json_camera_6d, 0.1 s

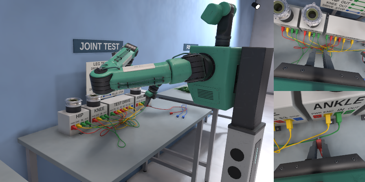R 71 103 1646, -34 85 41, 55 -17 82, 14. L -109 -55 1311, -35 84 41, 58 -15 80, 22. Camera 537, 4 -97 -22
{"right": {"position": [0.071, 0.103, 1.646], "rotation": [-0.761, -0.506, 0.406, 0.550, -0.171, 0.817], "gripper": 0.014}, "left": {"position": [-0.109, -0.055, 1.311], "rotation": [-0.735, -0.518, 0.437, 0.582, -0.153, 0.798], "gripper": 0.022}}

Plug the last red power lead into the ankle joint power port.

{"right": {"position": [0.049, 0.116, 1.661], "rotation": [-0.737, -0.510, 0.443, 0.589, -0.162, 0.792], "gripper": 0.000}, "left": {"position": [-0.109, -0.056, 1.312], "rotation": [-0.735, -0.518, 0.437, 0.583, -0.153, 0.798], "gripper": 0.022}}
